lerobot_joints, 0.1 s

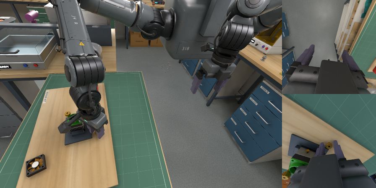R joints -24 115 1 111 -59 13 -20, 376 -498 31, 0 0 -100, 64 77 0, 32. L joints 134 2 -105 115 -58 34 -152, 315 -58 181, 0 0 -100, 0 -100 0, 94. Torso joints 629. Base. Camera 665 -399 520, -70 15 -70, 15 99 7
{"right_j1.pos": -23.5, "right_j2.pos": 115.3, "right_j3.pos": 0.8, "right_j4.pos": 111.5, "right_j5.pos": -59.0, "right_j6.pos": 12.9, "right_j7.pos": -19.5, "right_grip.pos": 34, "left_j1.pos": 134.2, "left_j2.pos": 1.6, "left_j3.pos": -104.7, "left_j4.pos": 115.0, "left_j5.pos": -57.7, "left_j6.pos": 34.2, "left_j7.pos": -152.3, "left_grip.pos": 100, "t1.pos": 628.5, "forward.pos": 0.0, "left.pos": 0.0, "turn_left.pos": 0.0}

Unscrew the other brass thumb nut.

{"right_j1.pos": -22.6, "right_j2.pos": 115.2, "right_j3.pos": 0.8, "right_j4.pos": 111.6, "right_j5.pos": -59.7, "right_j6.pos": 13.3, "right_j7.pos": -18.1, "right_grip.pos": 34, "left_j1.pos": 134.2, "left_j2.pos": 1.6, "left_j3.pos": -104.7, "left_j4.pos": 115.0, "left_j5.pos": -57.7, "left_j6.pos": 34.2, "left_j7.pos": -152.3, "left_grip.pos": 100, "t1.pos": 628.6, "forward.pos": 0.0, "left.pos": 0.0, "turn_left.pos": 0.0}
